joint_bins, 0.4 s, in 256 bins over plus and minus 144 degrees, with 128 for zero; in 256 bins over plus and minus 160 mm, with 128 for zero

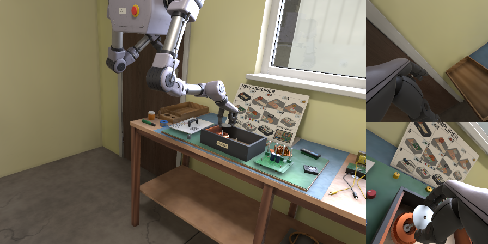R joints -32 4 113 -13 -45 26, 294 -317 112, 2 -1 -100, 96 -29 2, 50, tips 15 13 125, 23 78 126, 5 78 125, -12 41 61, -27 39 55. L joints 3 19 133 16 -97 13, 439 320 353, 0 0 -100, -100 0 0, 96, tips 15 12 123, 26 -105 124, 5 -106 125, -16 -106 122, -40 -102 103. Torso joints 656. Base. Camera -809 -943 536, 73 60 -32, 65 -75 7

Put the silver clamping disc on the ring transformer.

128 128 126 129 130 125 93 128 128 128 128 128 128 128 128 128 128 128 128 128 128 128 128 128 128 128 128 128 255 128 128 128 128 128 128 128 128 128 128 128 128 128 128 128 128 128 128 128
